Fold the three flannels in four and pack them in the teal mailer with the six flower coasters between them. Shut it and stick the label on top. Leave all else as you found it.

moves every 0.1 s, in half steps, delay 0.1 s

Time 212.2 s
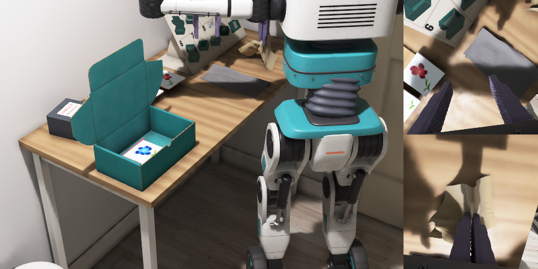C534 R559751777500600501584500445003e630679754 L503725737499600500598501520064e462667675

R503446497
R503446497
R501448496
R504454493498490500500
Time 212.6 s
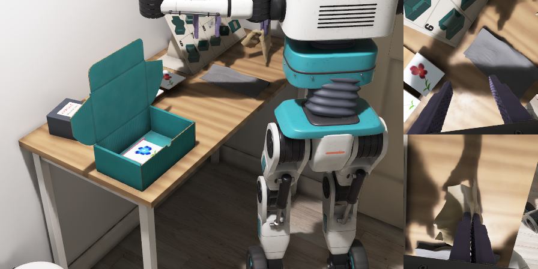C534 R559740776500600500584500445003e632673756 L503725737499600500598501520064e462667675

R506460491498480500500
R508466492500474500500
R508472492500472500500
R506476493500474498500
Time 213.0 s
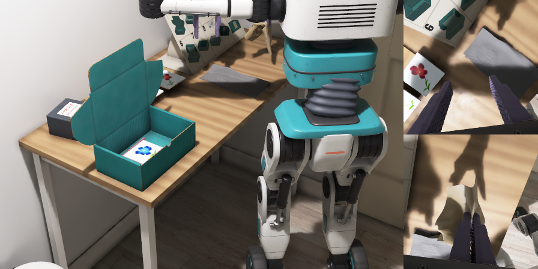C534 R561730774500600500592500461003e634668757 L503725737499600500598501520064e462667675

R504478493500476498500
R504480493500480500500
R505484495500484500500
hold
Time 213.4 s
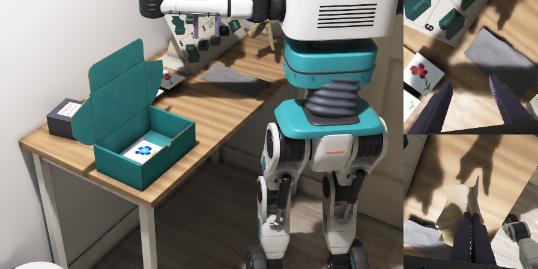C534 R562726773501600501597500476003e635665757 L503725737499600500598501520064e462667675

R500498500498498500500
hold
hold
hold
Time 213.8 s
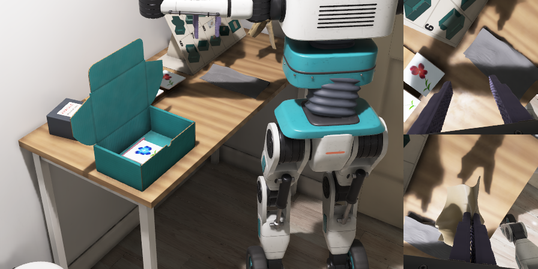C534 R562726773501600500597499477003e635665757 L503725737499600500598501520064e462667675

hold
R500500500
hold
hold
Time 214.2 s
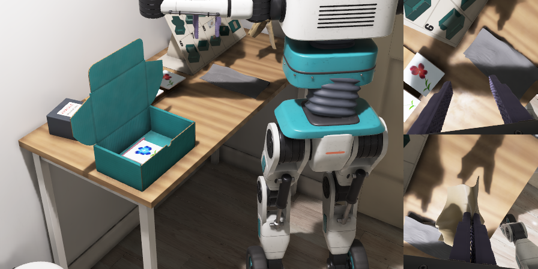C534 R562726773501600500597499477003e635665757 L503725737499600500598501520064e462667675

hold
B497500500
B492500500
B484500500
